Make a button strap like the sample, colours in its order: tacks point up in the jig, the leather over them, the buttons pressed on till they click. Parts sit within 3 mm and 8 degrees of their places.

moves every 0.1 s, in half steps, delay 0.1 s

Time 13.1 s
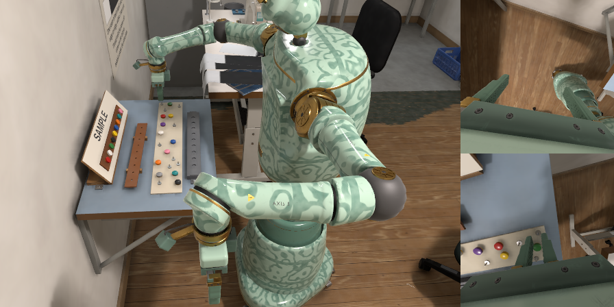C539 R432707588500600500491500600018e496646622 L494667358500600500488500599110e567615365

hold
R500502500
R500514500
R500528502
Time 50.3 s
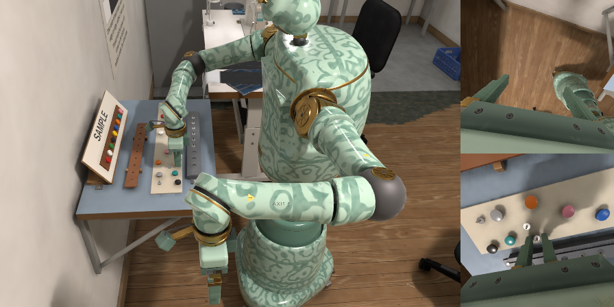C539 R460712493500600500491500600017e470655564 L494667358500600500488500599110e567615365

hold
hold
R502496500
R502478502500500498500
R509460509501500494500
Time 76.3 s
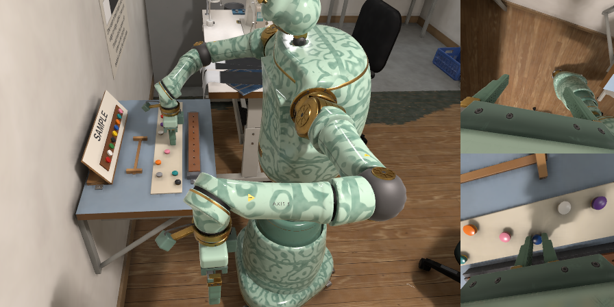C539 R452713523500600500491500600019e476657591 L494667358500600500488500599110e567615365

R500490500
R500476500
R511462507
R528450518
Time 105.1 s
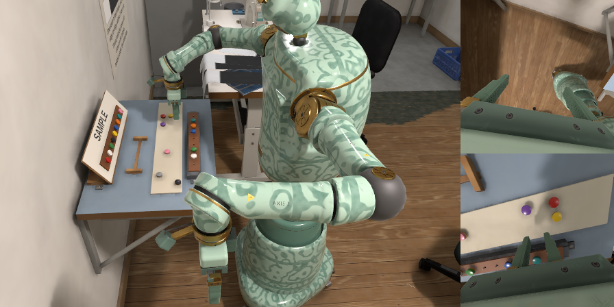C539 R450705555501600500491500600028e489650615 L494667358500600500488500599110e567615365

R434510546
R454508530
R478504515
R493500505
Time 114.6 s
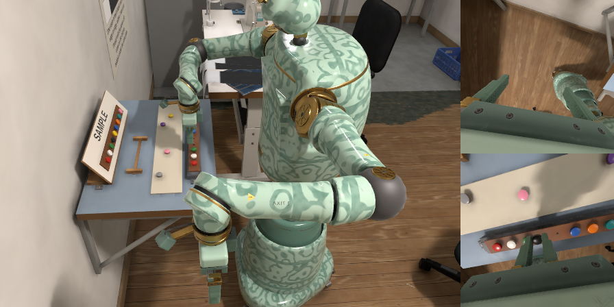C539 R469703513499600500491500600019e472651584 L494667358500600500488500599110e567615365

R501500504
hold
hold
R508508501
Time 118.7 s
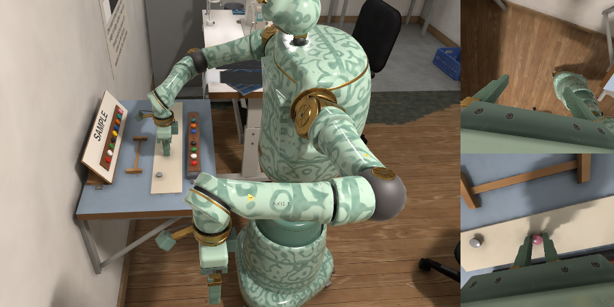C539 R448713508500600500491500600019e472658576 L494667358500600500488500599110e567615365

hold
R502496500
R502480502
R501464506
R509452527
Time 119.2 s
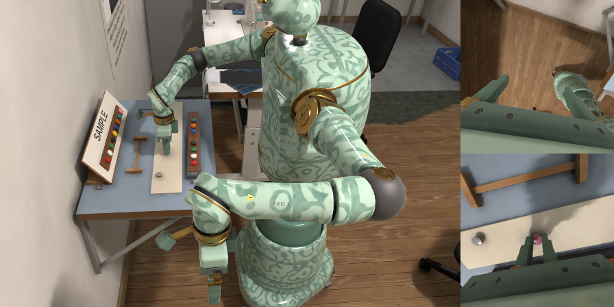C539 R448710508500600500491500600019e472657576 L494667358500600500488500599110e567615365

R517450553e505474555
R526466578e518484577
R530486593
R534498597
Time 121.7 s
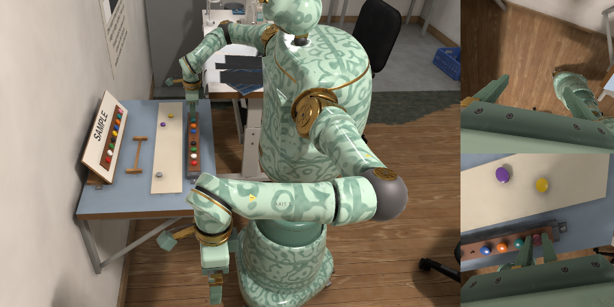C539 R467708560499600501491499600019e500648624 L495667358499600500488500599110e567615365

hold
hold
R502512502
R502504502500500498510
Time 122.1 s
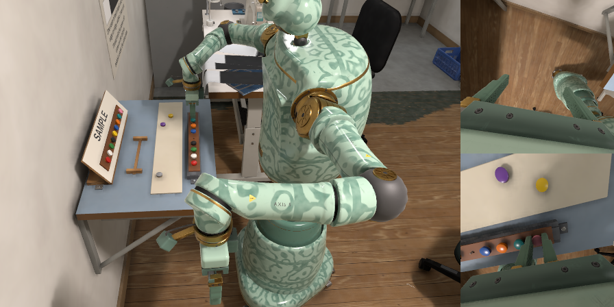C539 R467709560499600500491500600019e500648624 L495667358500600500488500599110e567615365

R502502502500500498506
R500496500
R500482500
R494470501
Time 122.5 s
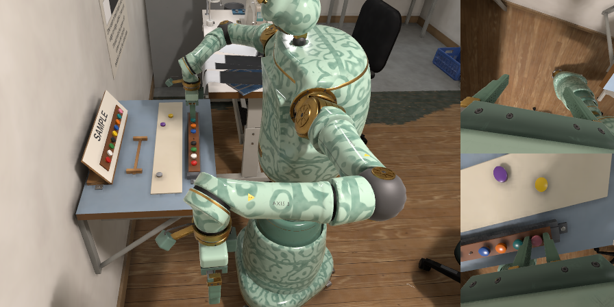C539 R467708560500600500491500600025e500648624 L494667358500600500488500599110e567615365

R465474508
R431486515500500500504
R413502519e479514479
R411512519
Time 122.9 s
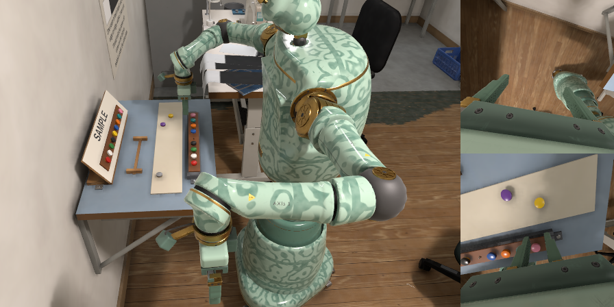C539 R458704562500600500491500600029e498647623 L495667358500600500488500599110e567615365

R431516517
R452510512
R477504505
hold
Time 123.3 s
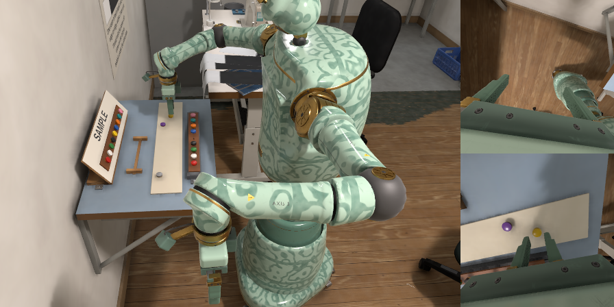C539 R445707565501600500492500600029e494650618 L494667358500600500488500599110e567615365

R500500500
hold
R500504500
R502516500
R502528500
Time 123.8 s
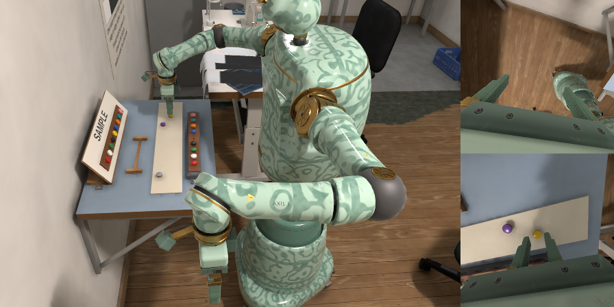C539 R444707565500600500492500600029e493650618 L494667358500600500488500599110e567615365

R502528500
R500522500
hold
R500502500
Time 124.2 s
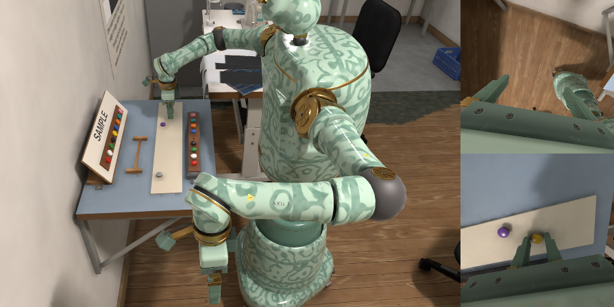C539 R444712565500600500491500600029e494652618 L494667358500600500488500599110e567615365

hold
R502500500500500500471
hold
hold
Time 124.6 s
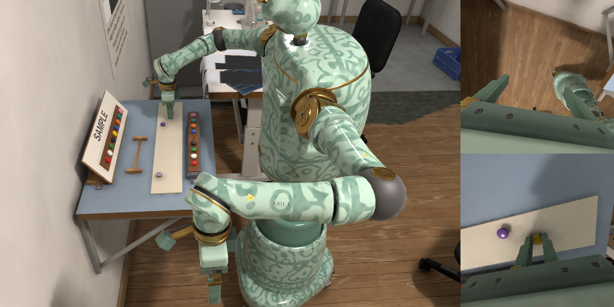C539 R444713565500600500491500600019e494653617 L494667358500600500488500599110e567615365

hold
R500488502
R500470502
R508454485
R526448457
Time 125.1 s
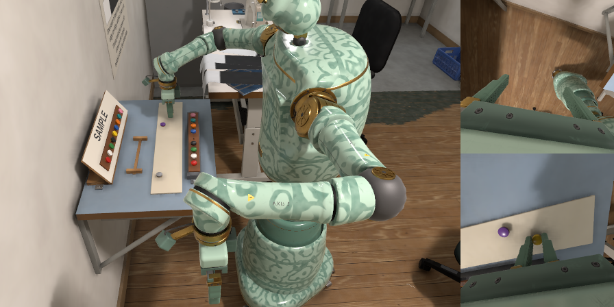C539 R444710565500600500491500600019e494651618 L494667358500600500488500599110e567615365

R541458431
R551478416
R554496408
R556502406
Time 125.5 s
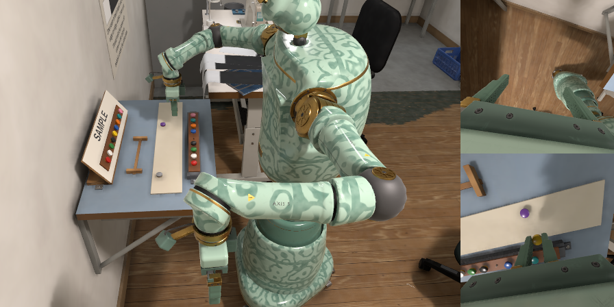C539 R452702552500600500492500600019e489649614 L494667358500600500488500599110e567615365

R556500406500500500500
R556500406
R549500418
R536502438e474510450
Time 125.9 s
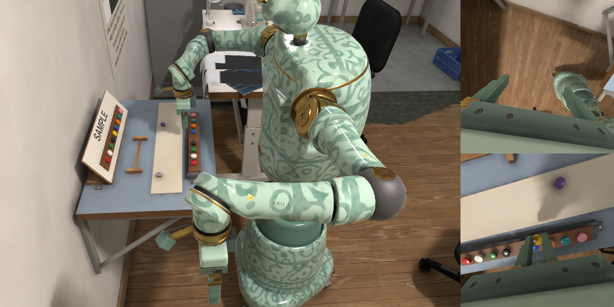C539 R463702533500600501492499600019e480650603 L494667358500600500488500599110e567615365

R523500463e486510468
hold
hold
hold
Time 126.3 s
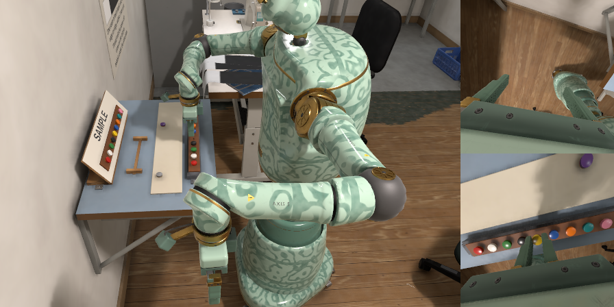C539 R469703523500600500492500600019e476651595 L494667358500600500488500599110e567615365

R500500500
R502500500
R508508499
R514516500
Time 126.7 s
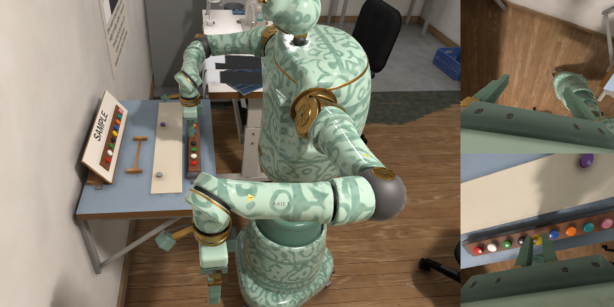C539 R469703523500600500492500600019e476651595 L494667358500600500488500599110e567615365

R510520501
R504518501
R500518500
R500518500
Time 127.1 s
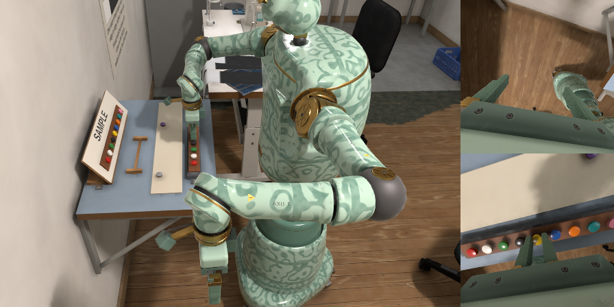C539 R471707523500600500492500600019e477654595 L494667358500600500488500599110e567615365

R502518500
R502522500
R502524502
hold
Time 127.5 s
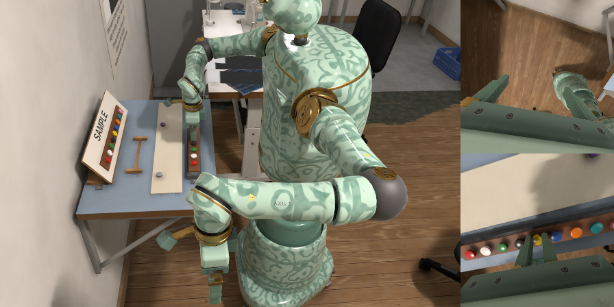C539 R470708523499600500492500600019e478655595 L495667358499600500488500599110e567615365

hold
hold
R502510502
R502502502500500498510
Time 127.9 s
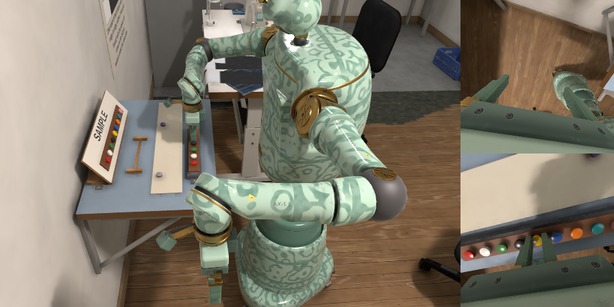C539 R470709523499600500492500600019e478655595 L495667358500600500488500599110e567615365

R502502502500500498506
hold
R502498500
R500494500
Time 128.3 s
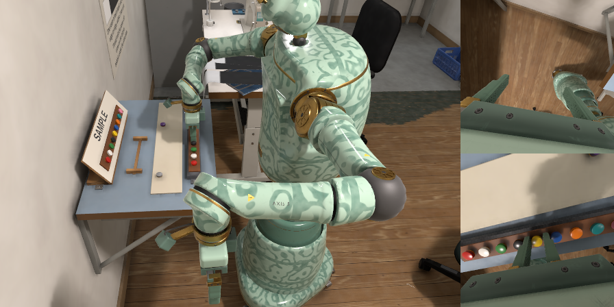C539 R471709524500600500492500600025e478655595 L494667358500600500488500599110e567615365

R500480500
R500468500
R500474500
R500486500
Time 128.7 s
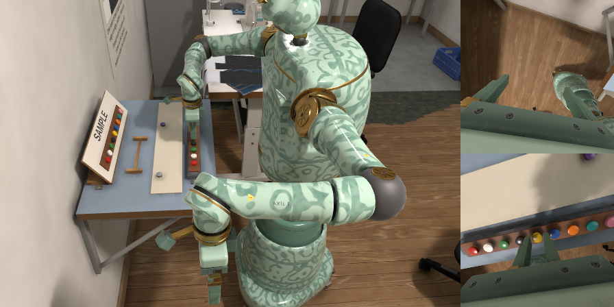C539 R471705523500600500492500600025e477653595 L494667358500600500488500599110e567615365

hold
hold
R500500500500500500475
hold
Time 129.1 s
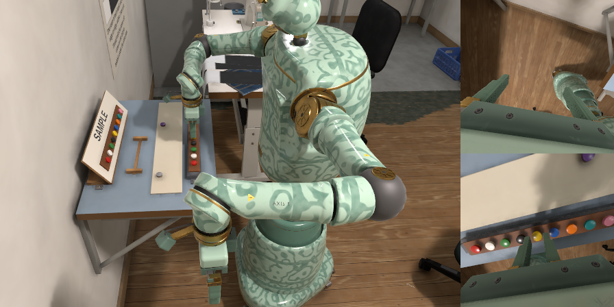C539 R471704523500600500492500600025e476651595 L494667358500600500488500599110e567615365

hold
hold
R502500500
R502506500
R502514500
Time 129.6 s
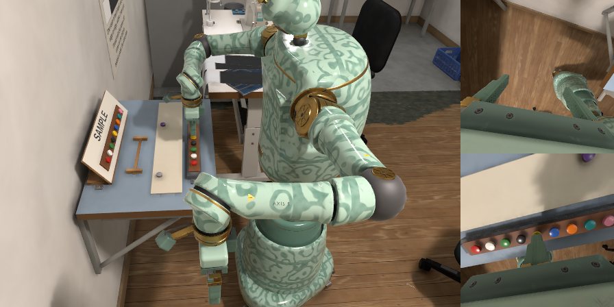C539 R471704523500600500492500600000e476651595 L494667358500600500488500599110e567615365

R500518500
R500518500
R500522500e508522499
R500528502
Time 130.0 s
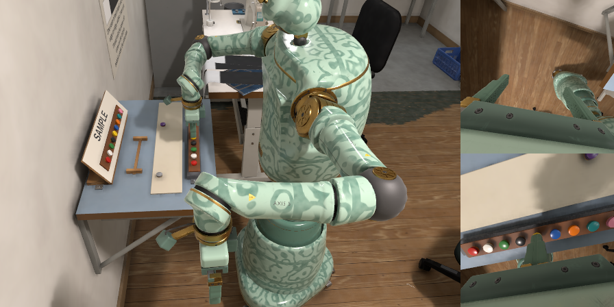C539 R471706523500600500492500600000e477653595 L495667358499600500488500599110e567615365

R502530502
hold
hold
hold
R500514502
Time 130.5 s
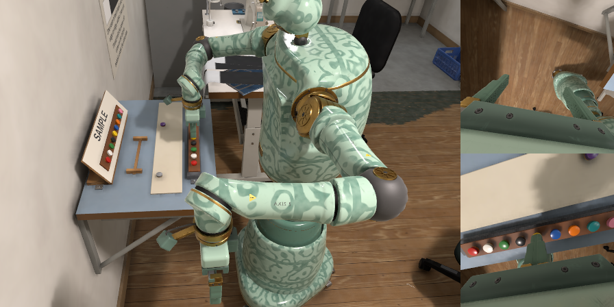C539 R471706523499600500492500600000e477654595 L495667358499600500488500599110e567615365

R499494504
R493462509
R484426518500500500540
R476412527500500500540
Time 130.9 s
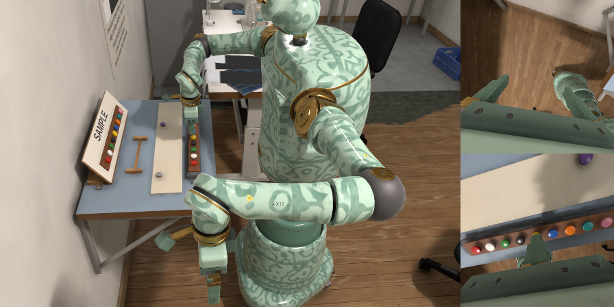C539 R469701525500600500492500600000e477651596 L494667358500600500488500599110e567615365

R472418531500500500540e501446522
R475436525500498500533
R484458516
R493478507
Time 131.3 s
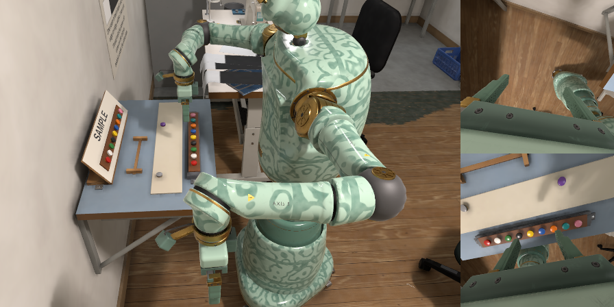C539 R464686530500600500491500600070e476640601 L494667358500600500488500599110e567615365

hold
R500500502
hold
hold
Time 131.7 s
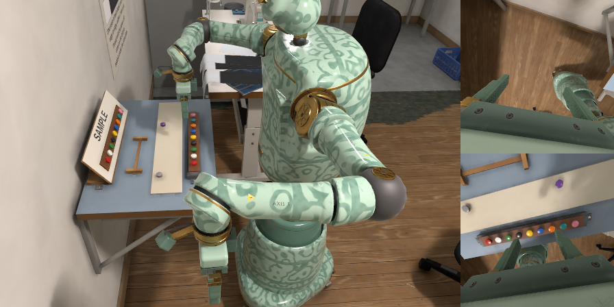C539 R464684531500600500491500600070e477638601 L494667358500600500488500599110e567615365

hold
hold
hold
hold
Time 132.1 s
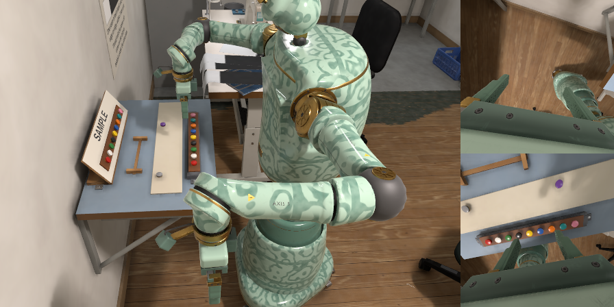C539 R464684531500600500491500600070e477638601 L494667358500600500488500599110e567615365

hold
hold
hold
hold
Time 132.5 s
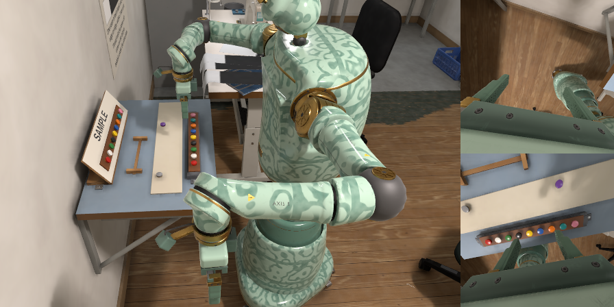C539 R464684531500600500491500600070e477638601 L494667358500600500488500599110e567615365

done
